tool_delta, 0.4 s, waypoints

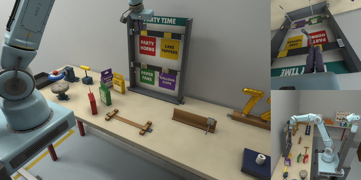R 18 197 927, 16 95 26, -85 0 52, 3. Camera 598, -1 52 86, 100 3 0

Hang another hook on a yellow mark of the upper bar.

R500500508500500500497
